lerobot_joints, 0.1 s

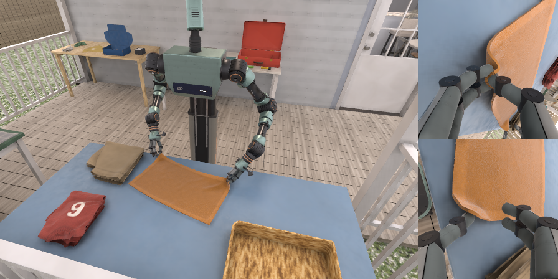R joints -54 15 124 33 -31 -4, 258 -208 829, 60 31 -74, 80 -17 57, 38, tips 0 -28 145, 12 27 146, -12 27 146. L joints -28 37 106 71 -47 130, 370 274 826, 42 -53 -74, 61 -45 66, 0, tips 0 6 144, 12 -1 146, -12 0 145. Torso joints 797. Base. Camera 1259 358 1761, -79 -18 -59, -23 97 1
{"right_j1.pos": -54.3, "right_j2.pos": 14.9, "right_j3.pos": 124.4, "right_j4.pos": 33.3, "right_j5.pos": -31.0, "right_j6.pos": -3.7, "right_grip.pos": 30, "right_thumb_x.pos": 0.0, "right_thumb_y.pos": -28.1, "right_thumb_z.pos": 145.5, "right_index_x.pos": 11.5, "right_index_y.pos": 26.8, "right_index_z.pos": 146.4, "right_middle_x.pos": -11.5, "right_middle_y.pos": 26.9, "right_middle_z.pos": 146.3, "left_j1.pos": -28.1, "left_j2.pos": 37.0, "left_j3.pos": 105.8, "left_j4.pos": 70.9, "left_j5.pos": -47.3, "left_j6.pos": 130.3, "left_grip.pos": 0, "left_thumb_x.pos": 0.0, "left_thumb_y.pos": 5.8, "left_thumb_z.pos": 144.0, "left_index_x.pos": 11.5, "left_index_y.pos": -1.4, "left_index_z.pos": 146.2, "left_middle_x.pos": -11.5, "left_middle_y.pos": 0.5, "left_middle_z.pos": 145.0, "t1.pos": 796.9, "forward.pos": 0.0, "left.pos": 0.0, "turn_left.pos": 0.0}

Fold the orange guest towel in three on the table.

{"right_j1.pos": -58.9, "right_j2.pos": 19.7, "right_j3.pos": 128.4, "right_j4.pos": 30.8, "right_j5.pos": -28.5, "right_j6.pos": 2.7, "right_grip.pos": 30, "right_thumb_x.pos": 0.0, "right_thumb_y.pos": -27.9, "right_thumb_z.pos": 145.4, "right_index_x.pos": 11.5, "right_index_y.pos": 27.2, "right_index_z.pos": 146.6, "right_middle_x.pos": -11.5, "right_middle_y.pos": 27.3, "right_middle_z.pos": 146.6, "left_j1.pos": -28.0, "left_j2.pos": 37.0, "left_j3.pos": 105.7, "left_j4.pos": 71.0, "left_j5.pos": -47.5, "left_j6.pos": 130.4, "left_grip.pos": 0, "left_thumb_x.pos": 0.0, "left_thumb_y.pos": -23.7, "left_thumb_z.pos": 123.7, "left_index_x.pos": 11.5, "left_index_y.pos": 23.0, "left_index_z.pos": 130.9, "left_middle_x.pos": -11.5, "left_middle_y.pos": 23.3, "left_middle_z.pos": 130.6, "t1.pos": 796.8, "forward.pos": 0.0, "left.pos": 0.0, "turn_left.pos": 0.0}
